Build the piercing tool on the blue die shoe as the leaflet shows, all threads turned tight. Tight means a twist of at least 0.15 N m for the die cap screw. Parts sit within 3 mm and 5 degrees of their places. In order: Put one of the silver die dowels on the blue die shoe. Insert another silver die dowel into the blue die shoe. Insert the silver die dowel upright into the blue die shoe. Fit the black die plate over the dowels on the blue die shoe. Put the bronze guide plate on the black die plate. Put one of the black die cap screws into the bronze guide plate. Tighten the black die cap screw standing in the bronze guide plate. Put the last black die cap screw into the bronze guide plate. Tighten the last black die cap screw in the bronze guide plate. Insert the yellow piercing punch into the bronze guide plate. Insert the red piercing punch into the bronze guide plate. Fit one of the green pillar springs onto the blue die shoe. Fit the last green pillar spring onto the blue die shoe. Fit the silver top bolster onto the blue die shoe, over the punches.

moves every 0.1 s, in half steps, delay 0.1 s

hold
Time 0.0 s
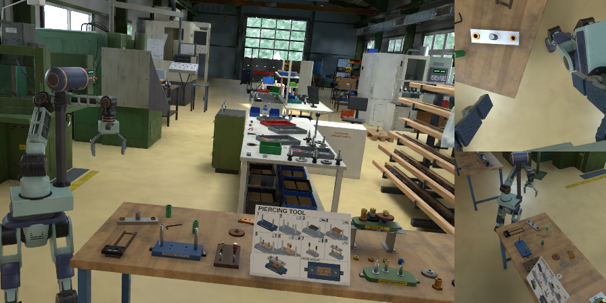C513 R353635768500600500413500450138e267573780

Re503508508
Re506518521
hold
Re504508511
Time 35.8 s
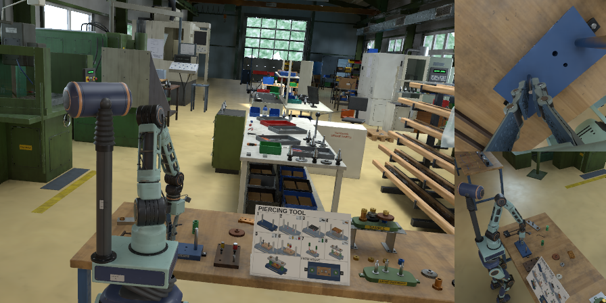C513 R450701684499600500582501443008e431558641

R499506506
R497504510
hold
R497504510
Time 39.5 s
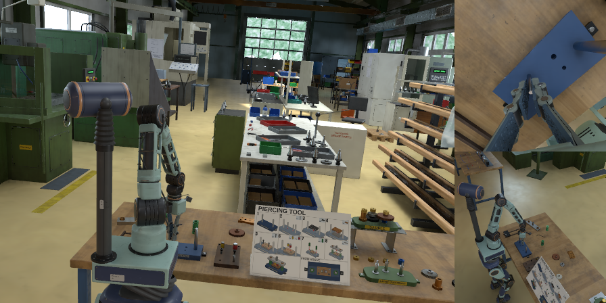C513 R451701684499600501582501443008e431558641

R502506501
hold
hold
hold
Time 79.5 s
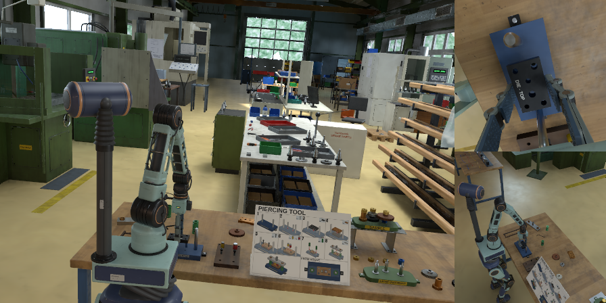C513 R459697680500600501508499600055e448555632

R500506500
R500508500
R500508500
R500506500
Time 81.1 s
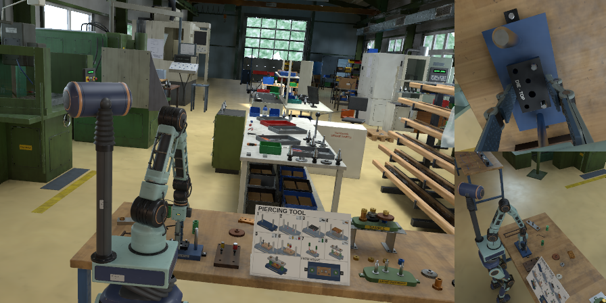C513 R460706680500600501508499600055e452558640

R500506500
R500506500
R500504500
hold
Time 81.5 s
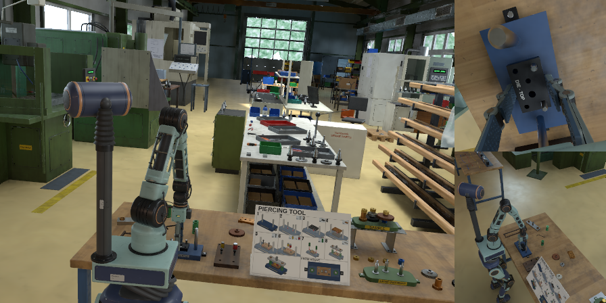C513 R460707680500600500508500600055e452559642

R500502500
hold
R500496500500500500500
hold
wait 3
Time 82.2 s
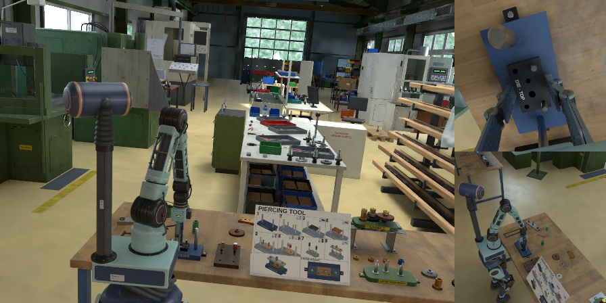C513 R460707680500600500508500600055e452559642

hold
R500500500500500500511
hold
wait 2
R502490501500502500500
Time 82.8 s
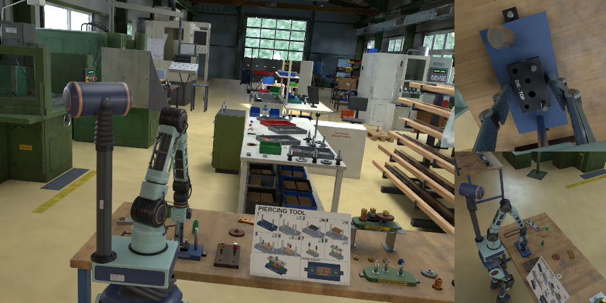C513 R460707681500600500508500600067e452559642

R504466502502510501500
R514448513503524499504
R533448538505546498500
R547460558505564498505
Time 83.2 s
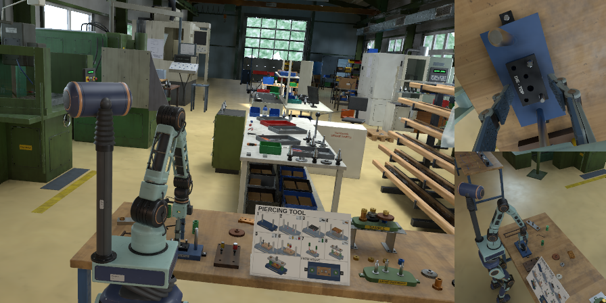C513 R461701682500600502517498599070e450556636

R554472564506572501500
R554480562508574502503
R550486558508572502500
R548490557510574503504
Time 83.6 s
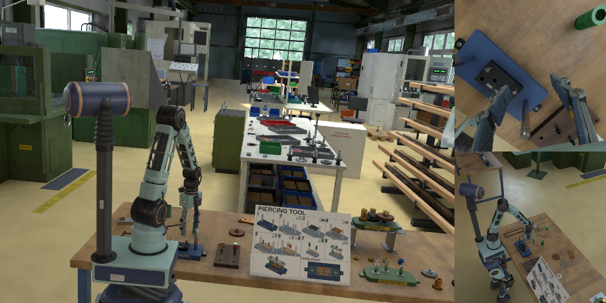C513 R472694695501600506564494577078e451557638

R547492554510574503500
R546494551512574503503
R543496550512572503500
R543496550511574505503
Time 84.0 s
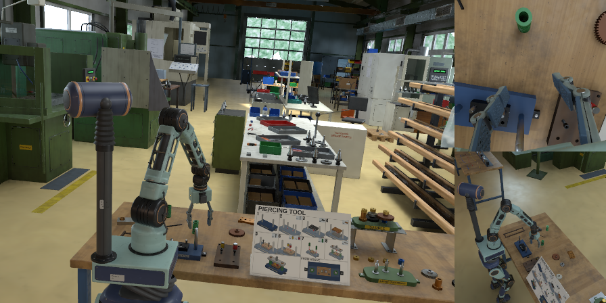C513 R482692707503599512595493531085e453560644

R541496549512572508500
R541496549514572509503
R541498549514574509500
R541500549513574511504
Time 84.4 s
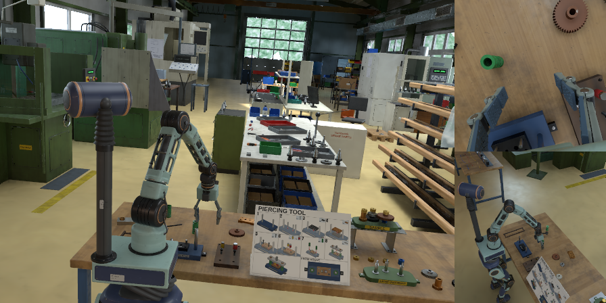C513 R491691718505598518597499475092e454563651

R540500546513572511500
R540500546514572511503
R538500545514570511500
R538500545514570513503
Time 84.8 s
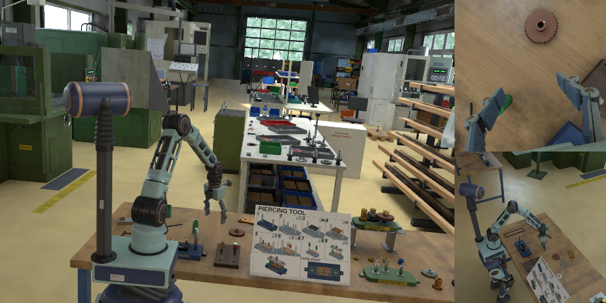C513 R500691729507597523568512428099e454568658

R540500546514572516500
R540502546516570517504
R539504548516570517500
R539504548516570517503
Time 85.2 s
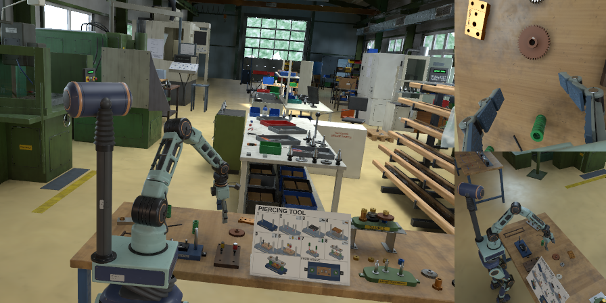C513 R508691739509596528520526405106e455573666

R541504549515570519500
R542504547517570519503
R539506548517568519500
R543506550518570522500
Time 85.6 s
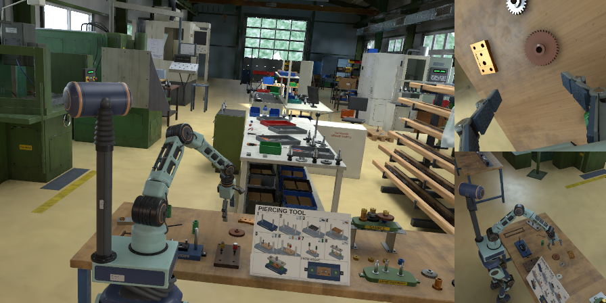C513 R517692749511594533465535413113e456581673

R542508551518568522500
R544510552520568523500
R545512553519568525500
R549516555519566525500
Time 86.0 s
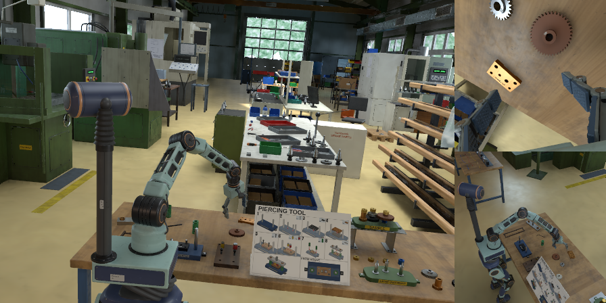C513 R526694761513591539421533448113e459591681

R549520559520566527500
R551524560520566527500
R552530558518564527500
R544538552517556524500
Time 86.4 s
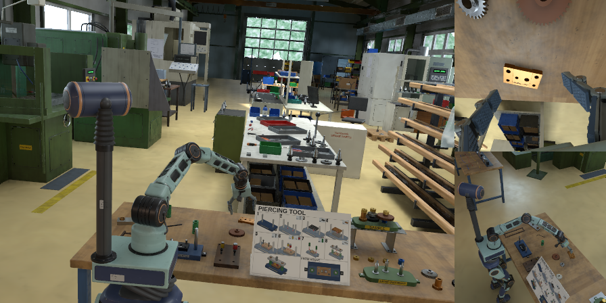C513 R537698773514589543402517497113e466606687

R531542537515542519500
R518536522512528512500
R506518510506514505500
hold
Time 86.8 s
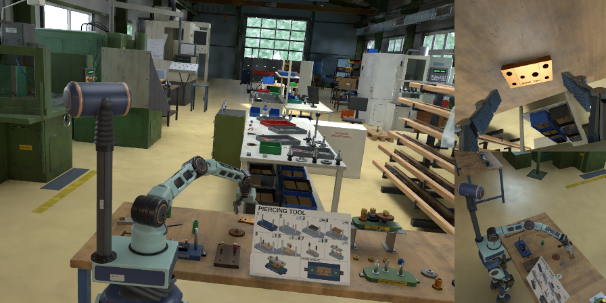C513 R544706782515587547405500530113e473621690

hold
hold
R498510495
R495518491501502498493
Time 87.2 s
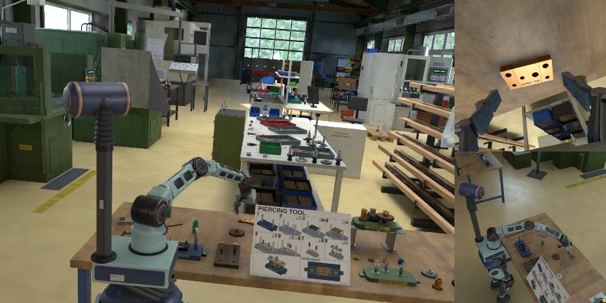C513 R544707782516587547405500532113e473622690

R498526495
R498530499500500500500
R500526500
R500514500
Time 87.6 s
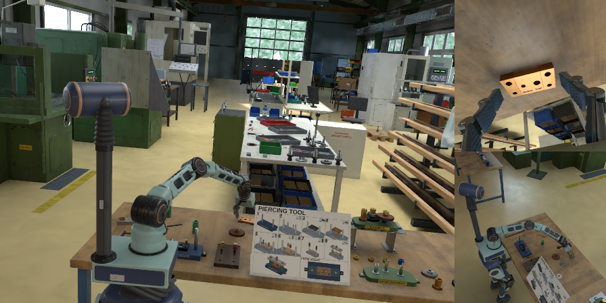C513 R544712781517586547406500533106e472622690

hold
hold
R500500500500500500477
hold
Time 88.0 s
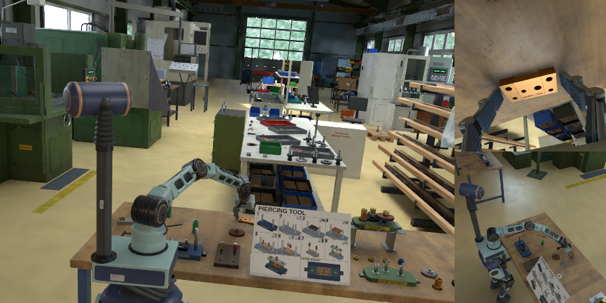C513 R544714781516586547406500533106e472623690

hold
hold
R500500500
hold
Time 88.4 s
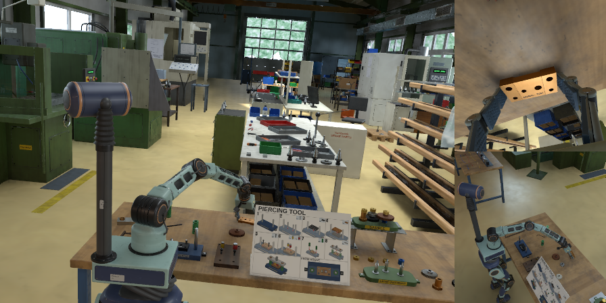C513 R544714781517586547406500533093e472623690

hold
hold
R493472497495490496500
R482444491488480492500
R456422481483466485500
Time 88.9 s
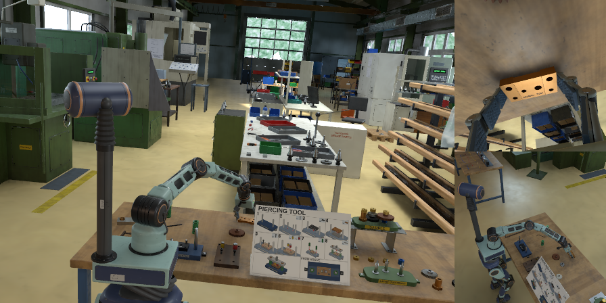C513 R543711780516587546404503528093e472622690

R427420467477450480500e434420499
R409432458472440480500
R405446454469436481500
R408460451468432482500
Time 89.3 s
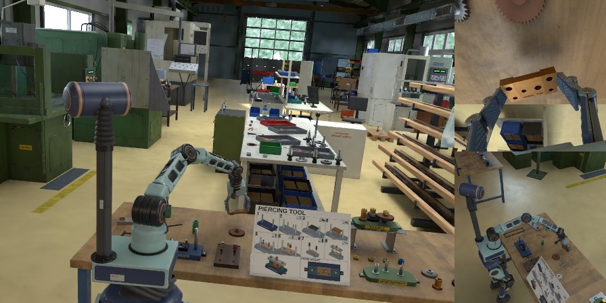C513 R526697773513593535402518488093e460607689

R413466451469432485500
R416472448468430489500
R421476448469430491500
R425478448471430495500
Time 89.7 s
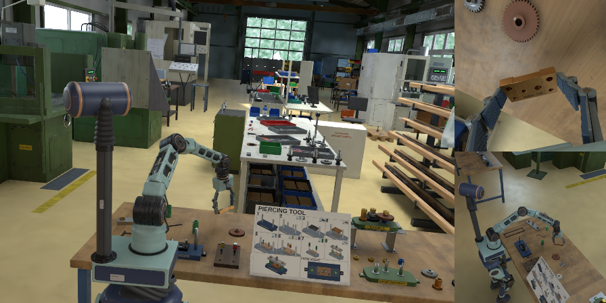C513 R508691762510598518425520437093e448595686

R427480445472430498500
R430482439473428500500
R433486436471428504500
R437488432472426507500
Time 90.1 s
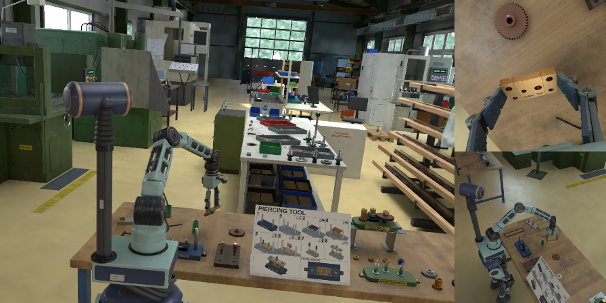C513 R492688749507600503468505405093e441587681

R443490430473428509500
R445490426474430512500e486474478
R448492424474428516500
R451494418475428519500
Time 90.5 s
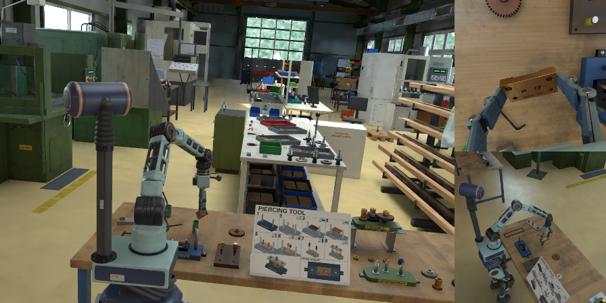C513 R480687733503599486523486404093e438581675

R455496414476430522500
R456498407477430524500
R458500404478432527500
R459504400477434529500
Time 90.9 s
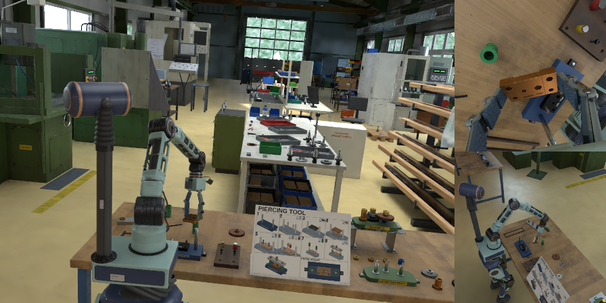C513 R470687714499596471571480433093e438574669

R462510395478436532500
R465518394480440532500
R469524403483448530500
R478532427486462524500
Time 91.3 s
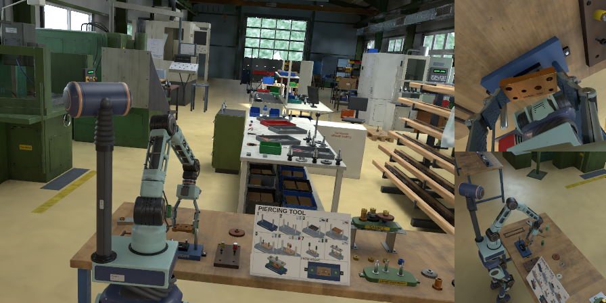C513 R463691692496590456597492476093e440570663

R486534455491476518500
R494520479496488509500
hold
hold
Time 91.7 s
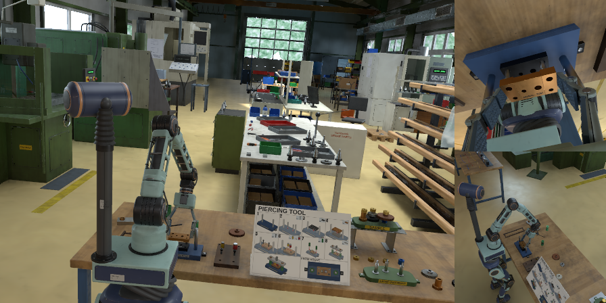C513 R460697683495587451600502492093e441570664

hold
R500498500
R497500501
R497504501
R496504500
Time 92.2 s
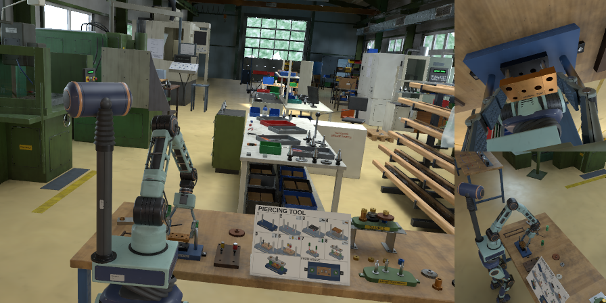C513 R460697683495587451600502492093e441570664

R496504500
R498506499
R500508500
R500508500
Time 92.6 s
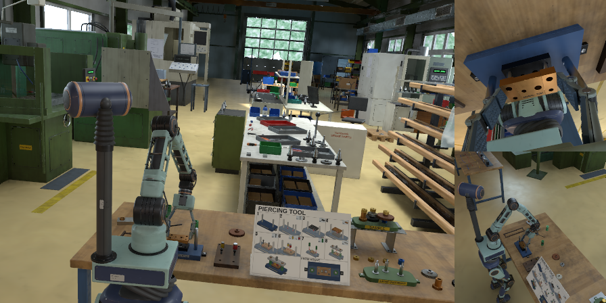C513 R459699683495587451600502492093e441571665

R500506500
R500506500
R502506501
R502508501
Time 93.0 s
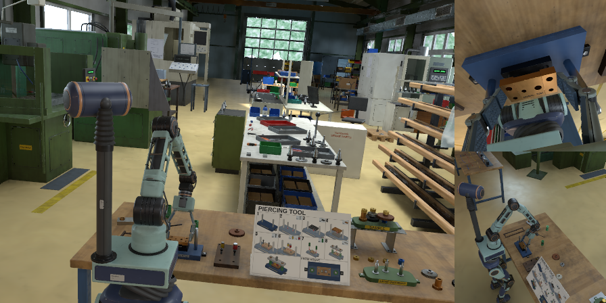C513 R459701683495587451600502492093e441572666

R502508501
R502506501
R502506501
R502506501
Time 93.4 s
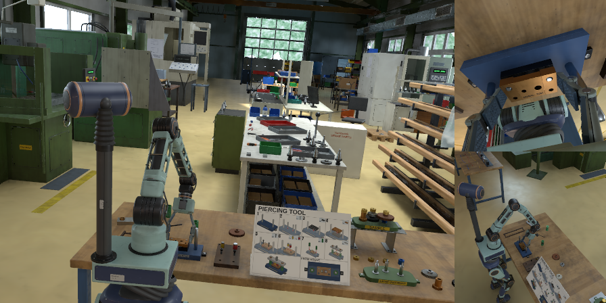C513 R459703683495587451600502492093e442573668

R502506501
hold
R500498500
hold
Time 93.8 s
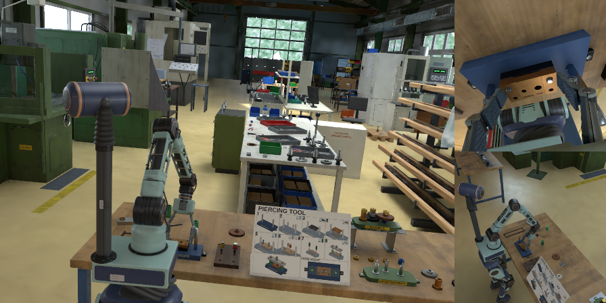C513 R459704683494587451600502492093e442574668

hold
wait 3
R500500500500500500510
R500500500498500499507
R500500500498500499500
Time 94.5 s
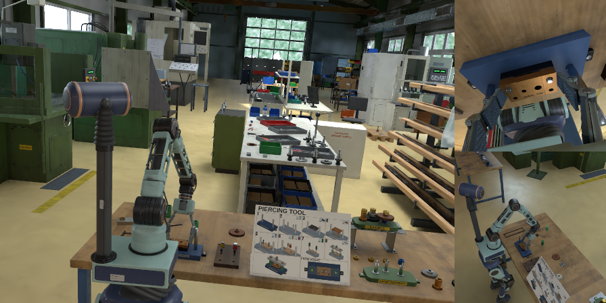C513 R459704683494587451600502492094e442574668

hold
R500496500
R500472500
R500444500
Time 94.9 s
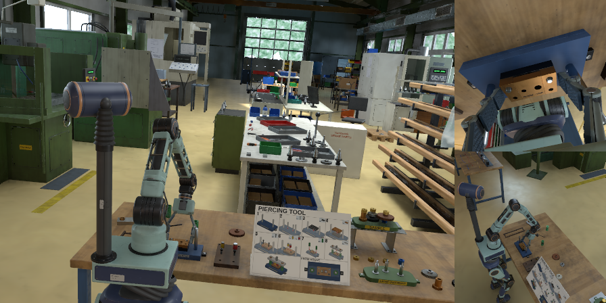C513 R459704683494587450600502492101e442574668

R500418500
R500402500
R500398500
R500402500
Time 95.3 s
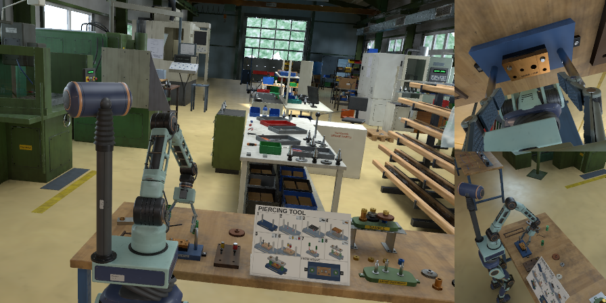C513 R459687683495587451600502492100e441566658

R500420500
R500438500
R500468500
R500490500
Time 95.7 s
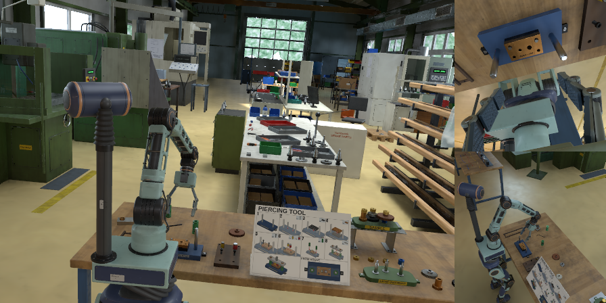C513 R459669683495587451600502492100e441560648

hold
hold
hold
B498504500
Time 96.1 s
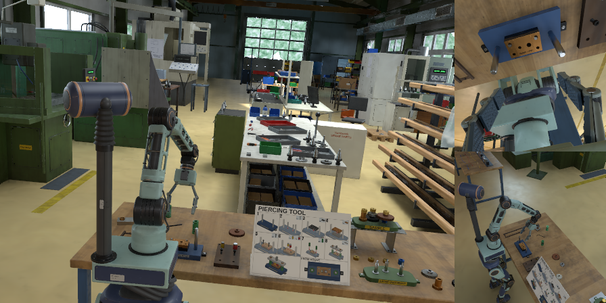C513 R459668683495587451600502492100e441560647

B494511500
B490519500
B486525500
B484530499
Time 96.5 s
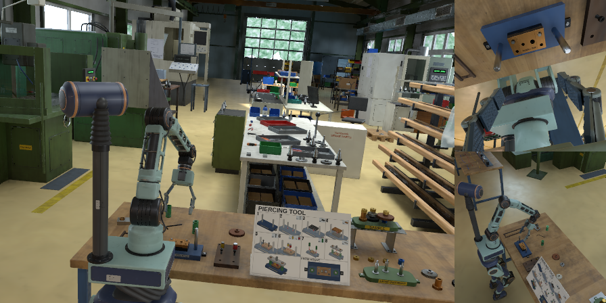C513 R455668681494587450600502492100e436560645

B483532499
B483532500
B484530500
B486525500
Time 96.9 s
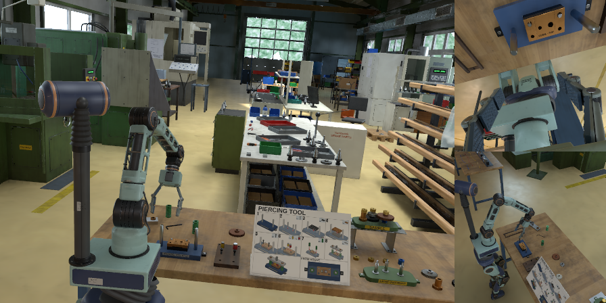C513 R441668674495587450600502492100e422560639

B489520500
B493513500
B497506500
hold
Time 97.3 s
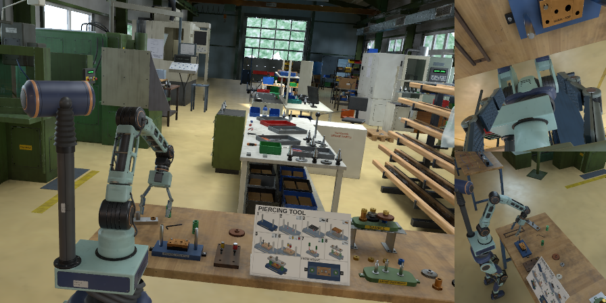C513 R432668669495587451600502492100e413560634

hold
hold
hold
R521486502503500499495
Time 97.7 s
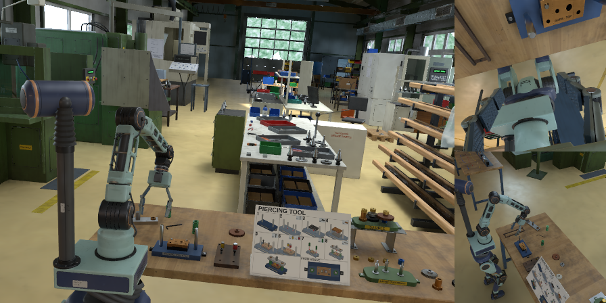C513 R432668669495587451600502492100e413560634

R545472504507500499485
R573476505512500499500
R595490506513500500481
R605504509514500498500
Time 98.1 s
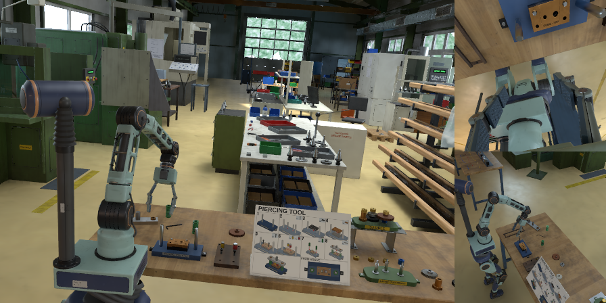C513 R441664670495589455600502492085e415559631

R607512508517500497482
R607518508519498498500
R603524508519498498480
R600530509520500496500
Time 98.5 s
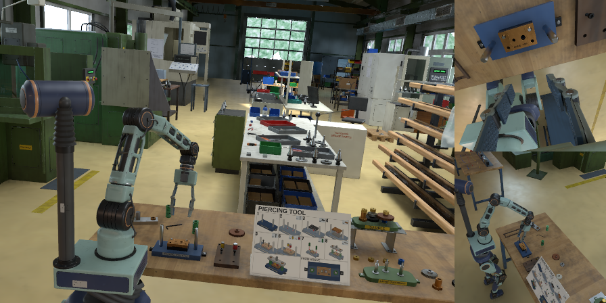C513 R464666672495594466600502493062e422560632

R601536507521500494480
R597542507521500497500
R594548508521500497489
R588558507520498496500
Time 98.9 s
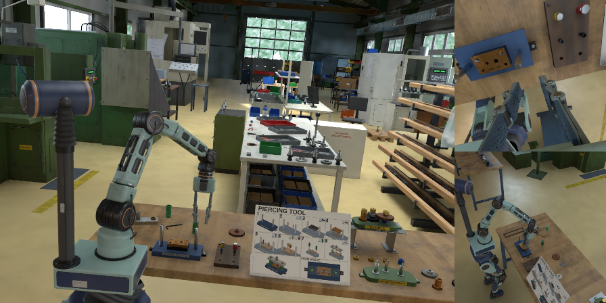C513 R486674674497598481600502493036e431564636

R581568508518498495500
R565578507517500497500
R552584507517500497500
R531574504512500497500
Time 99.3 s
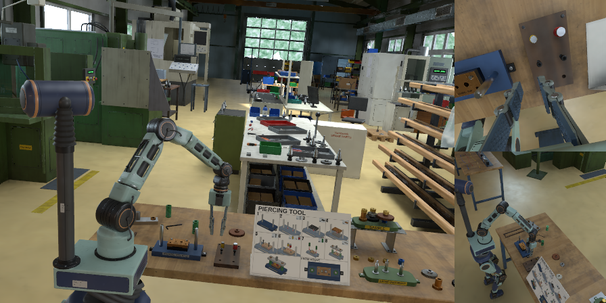C513 R504688676498600494600501493032e444571640

R513560502508500497500
R504534502
R499512502
hold
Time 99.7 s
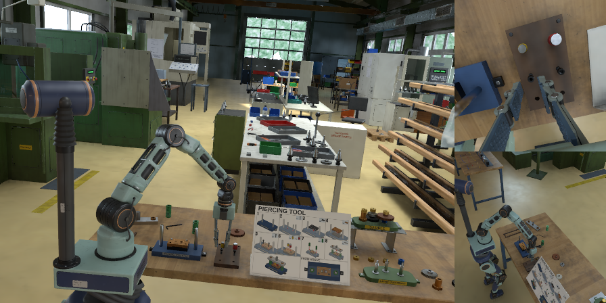C513 R509700676499600500600501493032e450575642

hold
R502508505502500501500
R505516507502502501493
R505520504
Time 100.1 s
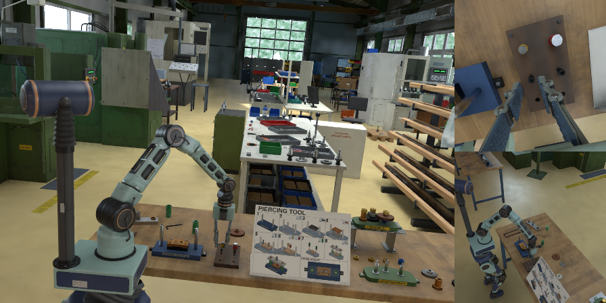C513 R509701677499600501600501493032e451576642

R501518503
R499512502
R500506500
R500504500
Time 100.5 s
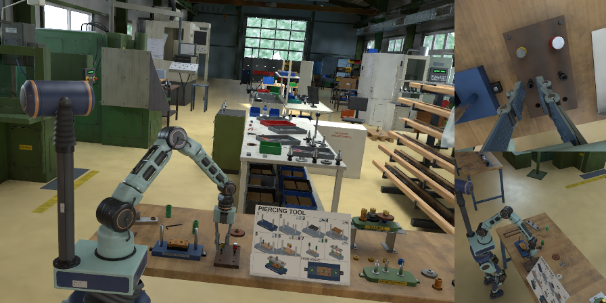C513 R509705678499600501600501492025e452578644

hold
hold
R500500500501500498475
hold
